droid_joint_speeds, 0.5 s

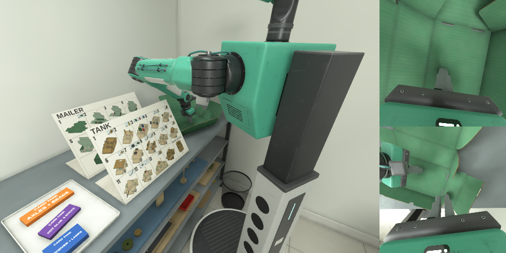R joints 99 28 -115 95 99 -64 23, 604 -97 161, 2 10 -99, 65 -76 -6, 10. L joints 87 22 -121 87 93 -38 -14, 607 37 17, 9 -33 -94, -97 -23 -1, 0. Torso joints 736. Base. Camera -409 548 547, 80 -40 -45, -43 -90 3

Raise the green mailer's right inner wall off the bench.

[-0.39, 0.16, 0.22, -0.35, 0.14, 0.20, -2.16, 1.00, -0.13, -0.40, 0.17, -0.60, 0.24, -0.17, -0.26, 1.00, 0.002, 0.000, 0.000, -0.001]
